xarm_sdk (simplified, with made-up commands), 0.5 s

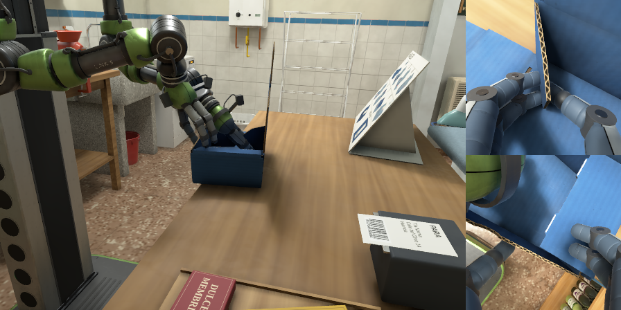R 459 -68 943, 45 -1 -90, 66 -67 34, 59, tips 0 -40 145, 12 38 146, -12 35 146. L 540 78 884, 57 41 -72, 56 -83 -3, 0, tips 0 6 145, 12 -10 145, -12 -6 145. Base. Camera 715 -779 1206, -23 90 -37, 97 25 3
right.set_servo_cartesian([459.3, -67.5, 943.4, 159.4, -17.1, 50.5])
right.set_gripper_position(401)
right.move_thumb(0.0, -40.2, 145.5)
right.move_index(11.5, 37.5, 146.4)
right.move_middle(-11.5, 35.2, 146.4)
left.set_servo_cartesian([540.3, 78.3, 884.2, -177.5, -44.2, 32.3])
left.set_gripper_position(0)
left.move_thumb(0.0, 6.2, 144.6)
left.move_index(11.5, -9.5, 145.5)
left.move_middle(-11.5, -5.9, 144.5)
base.move(0.0, 0.0, 0.0)

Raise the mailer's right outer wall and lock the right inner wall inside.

right.set_servo_cartesian([441.7, -79.5, 931.9, 151.9, -17.6, 94.3])
right.set_gripper_position(418)
right.move_thumb(0.0, -39.5, 145.5)
right.move_index(11.5, 37.9, 146.5)
right.move_middle(-11.5, 42.8, 149.9)
left.set_servo_cartesian([538.7, 81.5, 868.1, -176.8, -42.6, 31.9])
left.move_thumb(0.0, -17.2, 131.1)
left.move_index(11.5, 10.2, 137.2)
left.move_middle(-11.5, 11.2, 136.9)
base.move(0.1, -0.1, 0.0)
